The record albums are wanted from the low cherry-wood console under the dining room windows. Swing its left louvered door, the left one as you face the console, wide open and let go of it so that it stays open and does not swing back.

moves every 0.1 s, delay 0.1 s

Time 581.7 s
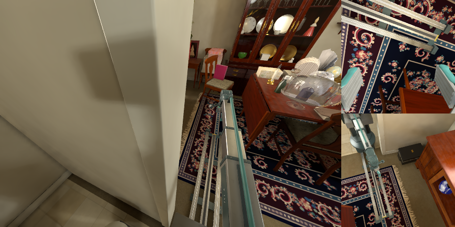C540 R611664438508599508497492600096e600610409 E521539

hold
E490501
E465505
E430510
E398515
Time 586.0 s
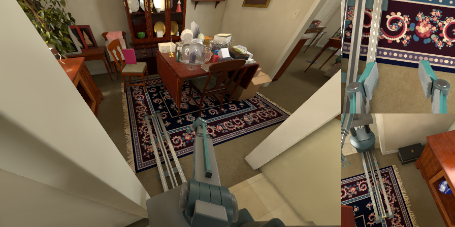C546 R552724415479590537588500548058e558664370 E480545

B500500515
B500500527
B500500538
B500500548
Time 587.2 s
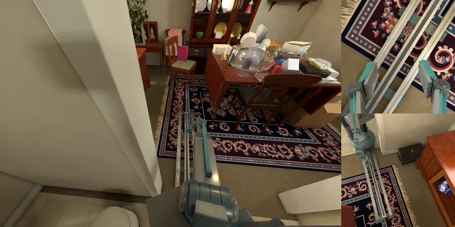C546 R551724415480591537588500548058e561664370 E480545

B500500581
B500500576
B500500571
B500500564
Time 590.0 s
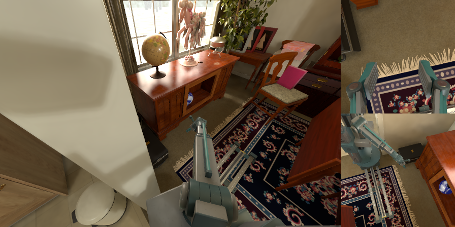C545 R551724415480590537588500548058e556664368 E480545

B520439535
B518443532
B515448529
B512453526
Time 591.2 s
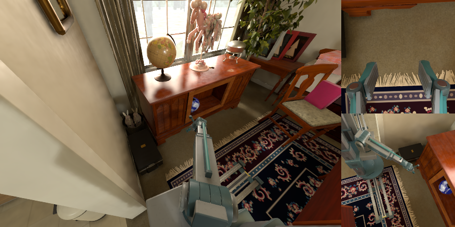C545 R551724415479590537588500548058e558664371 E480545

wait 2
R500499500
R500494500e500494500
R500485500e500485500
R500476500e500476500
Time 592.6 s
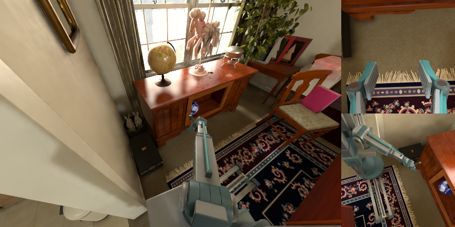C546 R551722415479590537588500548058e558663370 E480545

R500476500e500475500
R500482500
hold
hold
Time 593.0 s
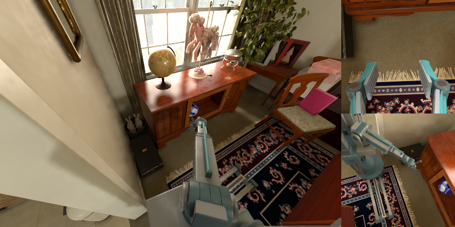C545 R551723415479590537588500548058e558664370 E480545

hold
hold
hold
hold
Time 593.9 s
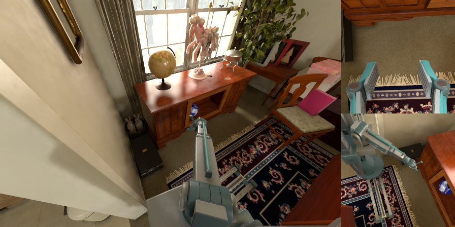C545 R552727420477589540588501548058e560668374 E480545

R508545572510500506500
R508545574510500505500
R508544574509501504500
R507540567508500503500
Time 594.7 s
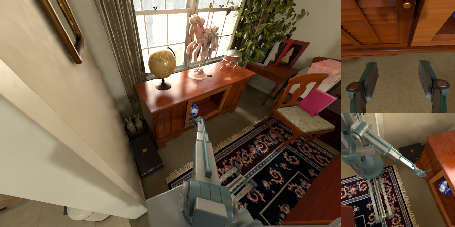C546 R557752461469578555587500549058e569697407 E480545

R500506511
hold
hold
hold
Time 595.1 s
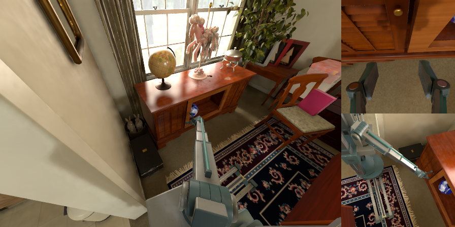C546 R557756466468577556587500549058e570701412 E480545

R496499508500500500465
R492498515
R488497524
R486496528
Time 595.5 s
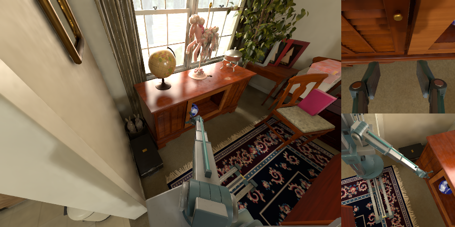C546 R555755468468577556587500549047e569701414 E480545

R485496528
R486497527
R487498523
R489499520
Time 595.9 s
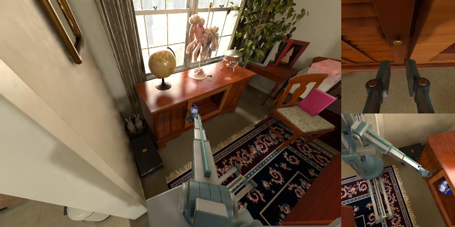C546 R551754477468577556587500549023e565700422 E480545

R491499516
R493500513
R495500509
R496500506
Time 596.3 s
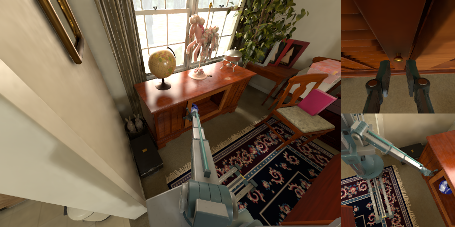C546 R548754482468577556587500549023e563700427 E480545

hold
R499500502
hold
R500500501500500500478
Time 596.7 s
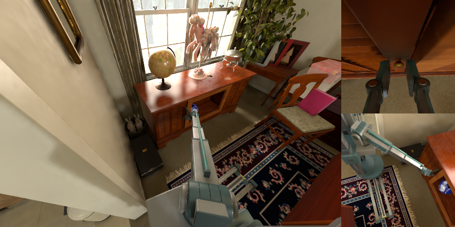C546 R548754483468577556587500549023e562700429 E480545

hold
hold
hold
hold
hold
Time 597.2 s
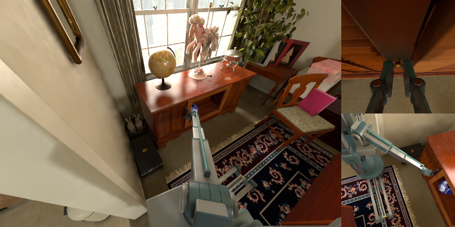C546 R548754483468577556587500549014e562700429 E480545

hold
hold
R503500493500502500500
R506500485500505500500
R511500473500508500500
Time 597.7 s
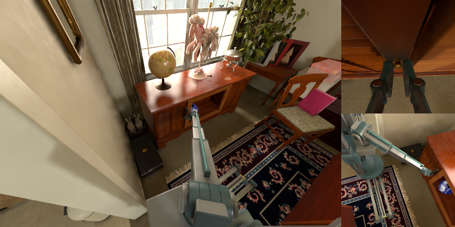C546 R548754483469577556588500548013e562700429 E480545

R515500462500512500500
R517500448500516500500
R518500438500519500500
R517500430500521500500
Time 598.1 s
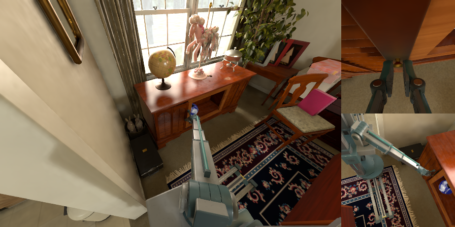C546 R553754471477576560593500536013e562700418 E480545

R514500426500521500500
R509500425499522500500
R505500424499522500500
R500500424499522501500
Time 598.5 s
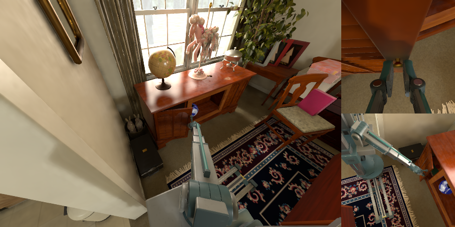C545 R557754449492576564599499512013e558699394 E480545

R496500425500521501500
R491500429500520501500
R488500434500519501500
R485500439499518501500
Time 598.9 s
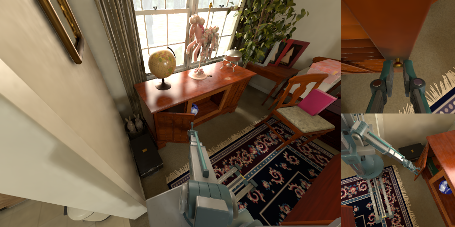C545 R556754427508576564599499489013e550697372 E480545

R483500442499517501500
R481501444499517501500
R476501442500518501500
R472501440500519501500
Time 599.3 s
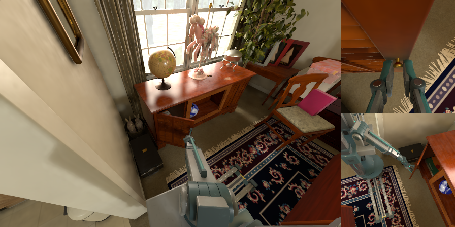C545 R551754409520577561595499470013e540695356 E480545

R467501438500520501500
R463501438500521501500
R458501439501521501500
R455501441501522501500
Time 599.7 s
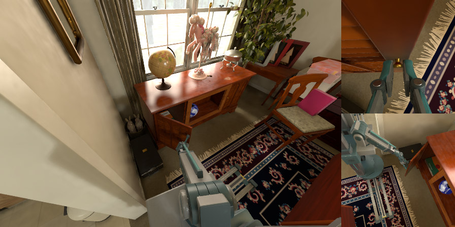C545 R541754390533577555586499449013e527694342 E480545

R451501444500522501500
R448501447500522501500
R444501451500522501500
R441501453500521501500
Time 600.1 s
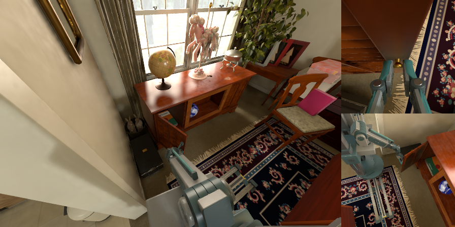C546 R526754372546576546571499430013e510693331 E480545

R439501457500521501500
R437501461500521502500
R439501467500520502500
R445501473500518502500
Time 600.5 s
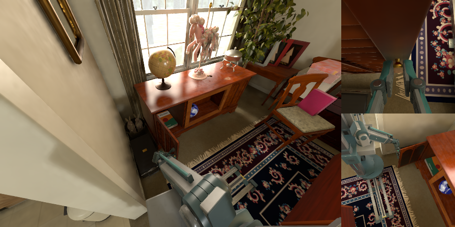C546 R508754359556576534553499415013e490694325 E480545

R454501480500514501500
R464501486500511501500
R477501491500507501500
R487501495
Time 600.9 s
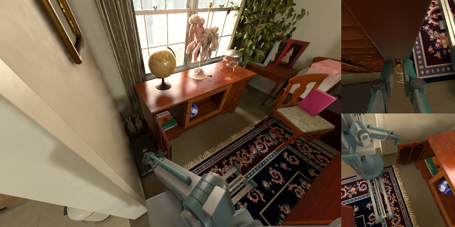C546 R494754353560576525539500408013e475695325 E480545

hold
hold
hold
hold
R500501500500500500517
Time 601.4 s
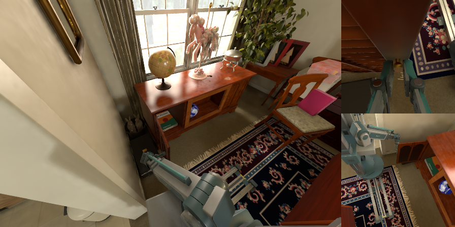C546 R492754352560577523536500407013e472695325 E480545

hold
hold
hold
hold
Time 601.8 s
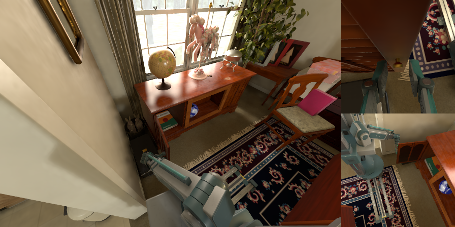C546 R492754352560577523536500407031e472695325 E480545

hold
R498499499500500501513
R492498496499500503500
R484495493498500505540
R475490490497500508540
R470483488496500510540
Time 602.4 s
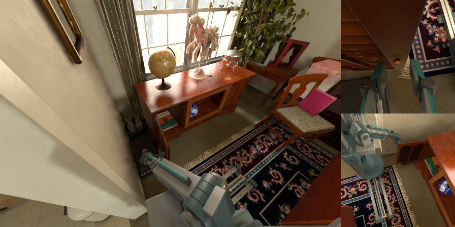C546 R490753351558578523536500407037e471694325 E480545

R470475488495500512540
R472468489494500513535
R474461490494500514500
R476459491495500514500
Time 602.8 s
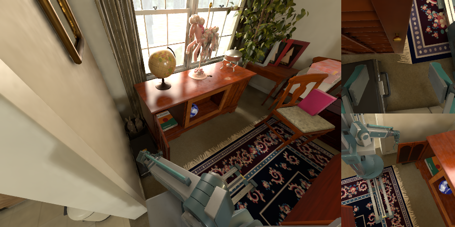C546 R481747348549585519536500407089e469685323 E480545

R480462492496500512500
R485470493497500509500
R491481496
R495491498498500503500
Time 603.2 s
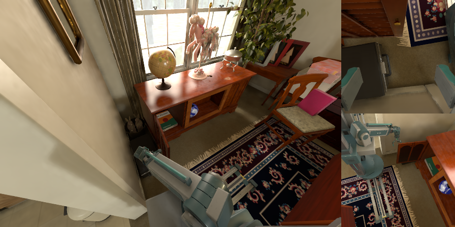C546 R474735345537592515536500407096e470671322 E480545

hold
hold
R500500500500500500500
hold
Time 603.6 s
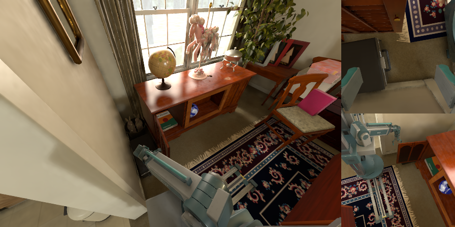C546 R473733345535593513536500407096e470669322 E480545

hold
hold
hold
hold
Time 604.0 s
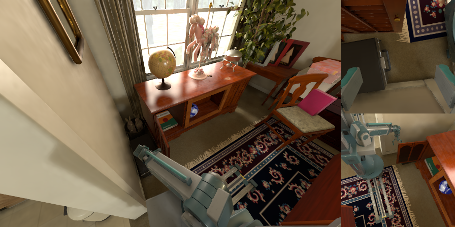C546 R473733345535593514536500407096e470669322 E480545

hold
hold
hold
hold
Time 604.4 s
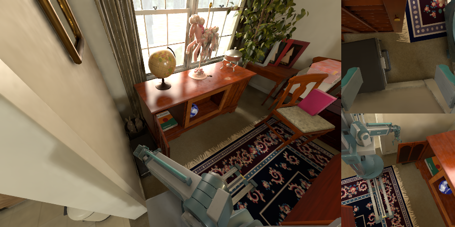C546 R473733345535593514536500407096e470669322 E480545

done
